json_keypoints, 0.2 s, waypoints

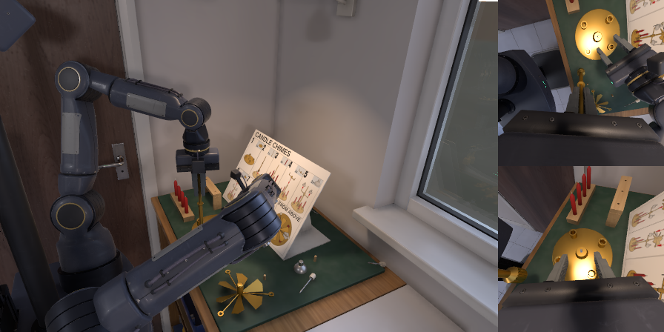R 471 174 91, -30 64 -71, 91 42 0, 50. L 370 108 244, 0 -1 -100, 96 -29 0, 8. Base. Camera 133 -667 717, 40 80 -44, 90 -44 2
{"right": {"points": [506.9, 97.7, 176.4, 439.2, 159.5, 91.5, 502.4, 189.0, 91.2]}, "left": {"points": [370.5, 108.4, 363.7, 383.6, 103.8, 243.7, 357.0, 111.7, 243.7]}, "base": [0.0, 0.0, 0.000]}

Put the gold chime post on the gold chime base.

{"right": {"points": [507.1, 97.5, 176.3, 439.4, 159.3, 91.3, 502.6, 188.8, 91.0]}, "left": {"points": [371.0, 150.6, 373.9, 381.1, 149.2, 253.9, 361.1, 152.0, 253.9]}, "base": [-0.1, -0.2, 0.000]}
